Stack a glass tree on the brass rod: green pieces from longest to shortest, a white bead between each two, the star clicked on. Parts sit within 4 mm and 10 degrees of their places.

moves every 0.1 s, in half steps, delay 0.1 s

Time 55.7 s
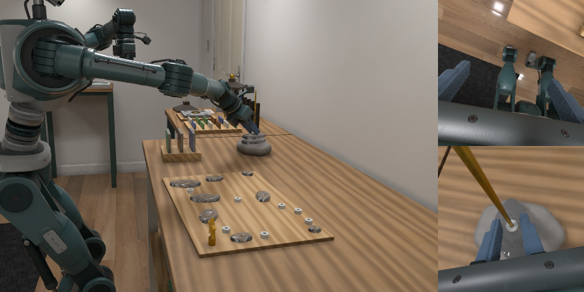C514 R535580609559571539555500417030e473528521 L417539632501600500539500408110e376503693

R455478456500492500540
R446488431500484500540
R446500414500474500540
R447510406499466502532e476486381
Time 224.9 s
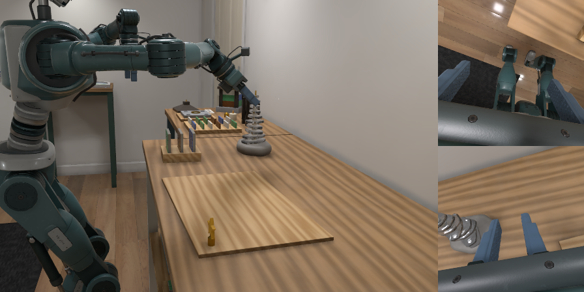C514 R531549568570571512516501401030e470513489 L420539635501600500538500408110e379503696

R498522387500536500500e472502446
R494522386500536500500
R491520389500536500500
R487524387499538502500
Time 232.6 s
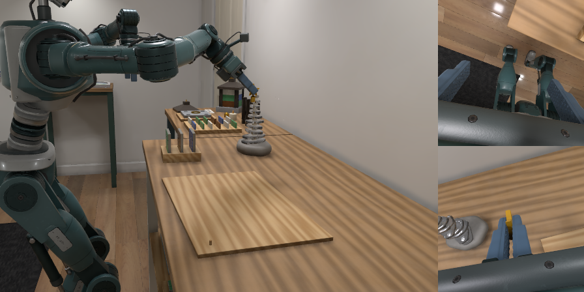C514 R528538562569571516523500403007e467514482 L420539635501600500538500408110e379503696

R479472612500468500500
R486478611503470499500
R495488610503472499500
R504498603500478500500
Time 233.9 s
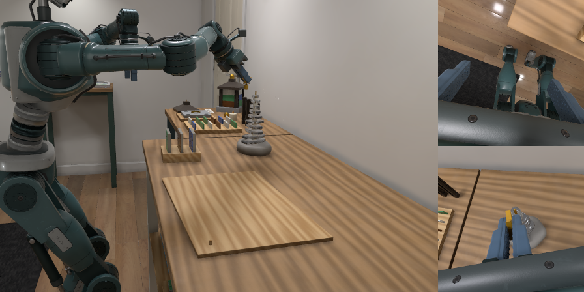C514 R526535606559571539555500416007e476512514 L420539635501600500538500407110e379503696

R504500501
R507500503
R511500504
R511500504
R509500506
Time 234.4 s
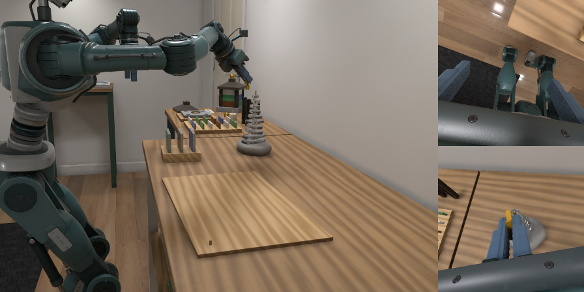C514 R528535606559571539555500416007e476513514 L420539635501600500538500408110e379503696

R509500506
R509500504
R511500504
R511500504
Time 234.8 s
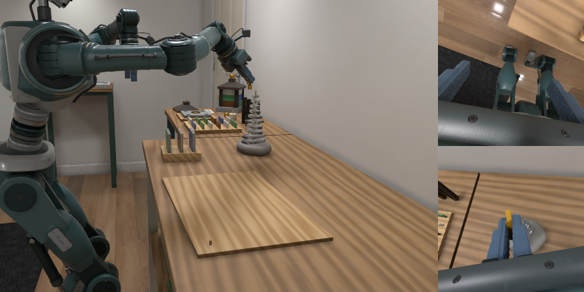C514 R530535607559571539555500416007e476513516 L420539635501600500538500408110e379503696

R509500504
R509500504
R509502506
R510502506
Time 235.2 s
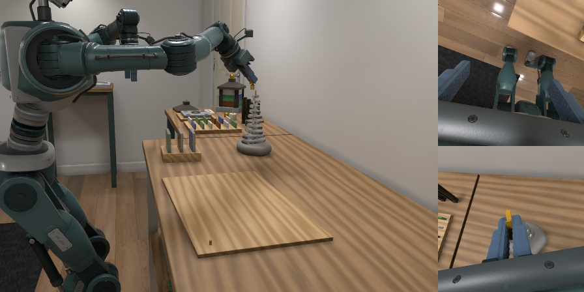C514 R532535608559571539555500416007e476513518 L420539635501600500538500408110e379503696

R511500504
R509500504
R509500504
hold
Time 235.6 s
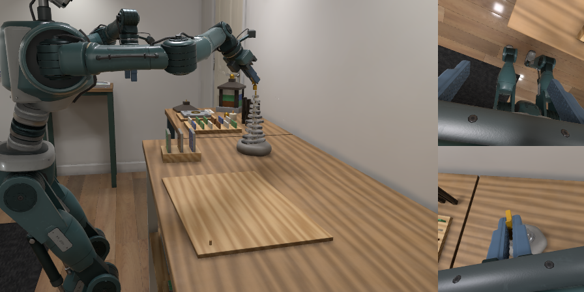C514 R534535609559571539555500416007e476513519 L420539635501600500538500408110e379503696

R502504501
R500506500
R500506500
R500508500
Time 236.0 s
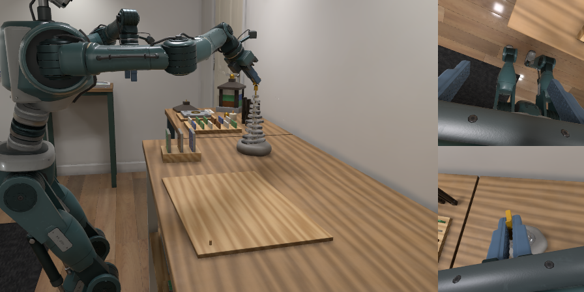C514 R535536610559571539555500416007e476513520 L420539635501600500538500407110e379503696

R500508500
R501508498
R501508498
R500510500
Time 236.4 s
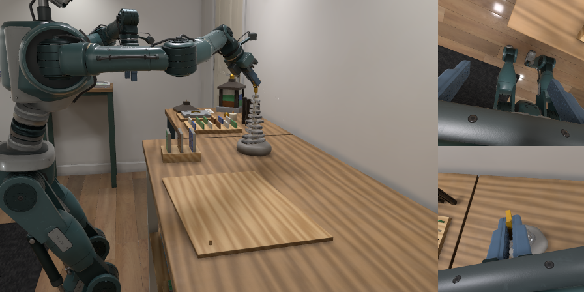C514 R535538610559571539555500416007e476514520 L420539635501600500538500407110e379503696

R500508500
R500508500
R500510500
hold
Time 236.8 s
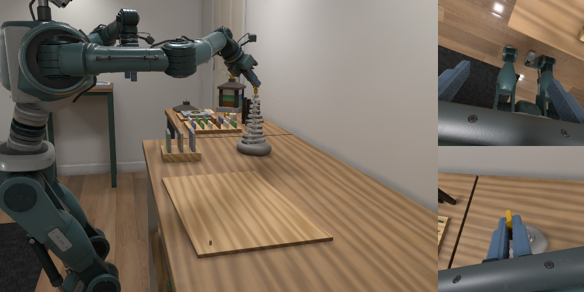C514 R535539610560570539555500416007e476514519 L420539635501600500538500408110e379503696

hold
R500506500
R498502499
R498500499e500494500
R498496499e500490500
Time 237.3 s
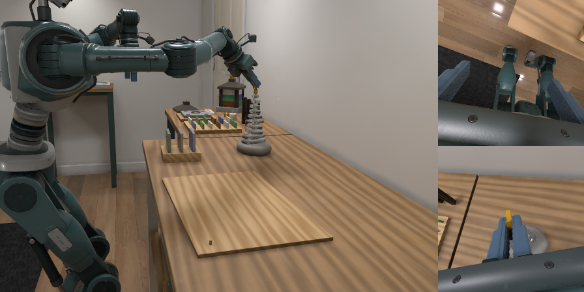C514 R535539610559570539555500416007e476515519 L420539635501600500538500408110e379503696

hold
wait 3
R498498499499500502515
R498498499500500500540
R493494495500500500540
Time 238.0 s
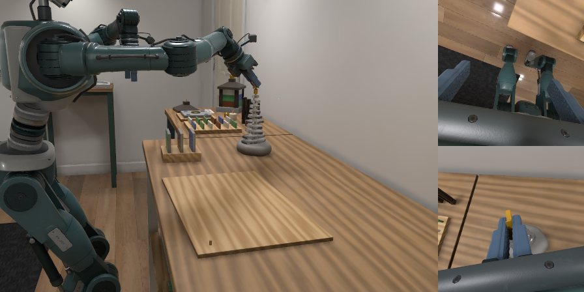C514 R535539610559571539555500416007e476514519 L420539635501600500538500407110e379503696

R487486490499500502540
R472470483499500502540
R457452472500500500540
R444454463499500502540
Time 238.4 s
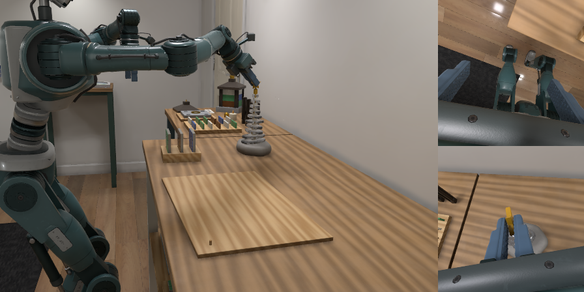C514 R532536608559570539555500416015e476513517 L420539635500600500538500408110e379503696

R437462458499500502536
R439466459
R448470464
R463480474
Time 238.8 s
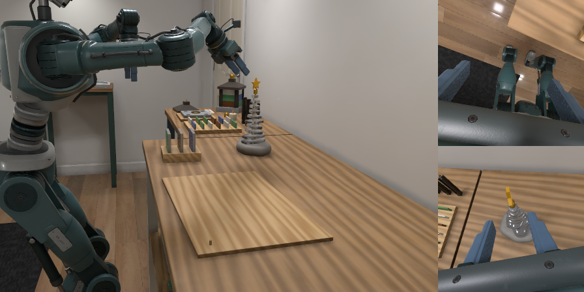C514 R520527600559570539555500416051e475509507 L420539635501600500538500407110e379503696

R478490485
R491496494
hold
R500500500
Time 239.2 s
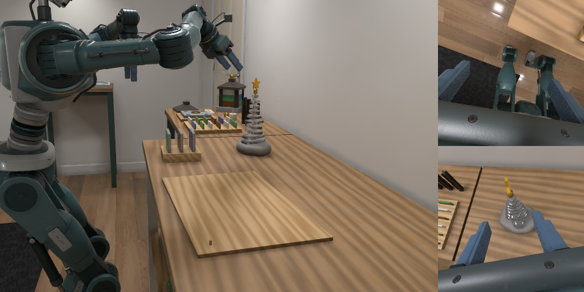C514 R514524596559570539555500416060e474508503 L420539635501600500538500408110e379503696

hold
hold
hold
hold
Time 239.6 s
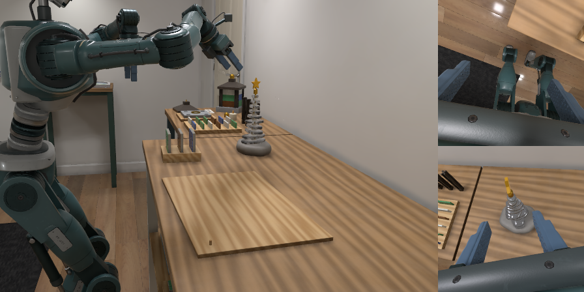C514 R514524596559571539555500416060e474508503 L420539635501600500538500408110e379503696

hold
hold
hold
hold
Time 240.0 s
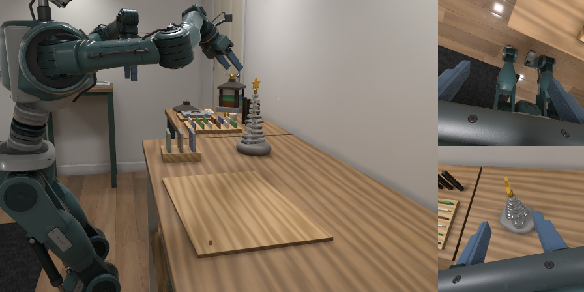C514 R514524596559571539555500416060e474508503 L420539635501600500538500408110e379503696

done
